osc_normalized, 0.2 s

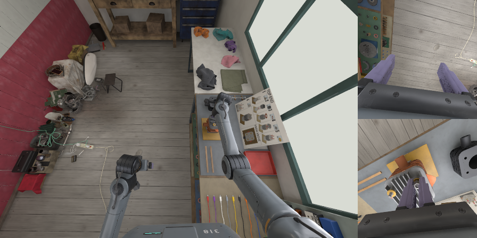R 586 -266 226, 0 0 -100, 95 -30 0, 12. L 250 200 288, 0 0 -100, 0 100 0, 94. Base. Head -2 66. Camera 219 -2 1008, 40 -1 -92, -3 -100 0

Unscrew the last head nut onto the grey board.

[0.000, 0.000, 0.000, 0.001, 0.000, 0.661, 1.00, 0.000, 0.000, 0.000, 0.000, 0.000, 0.000, -1.00, 0.000, 0.000, 0.000, 0.000, 0.000]
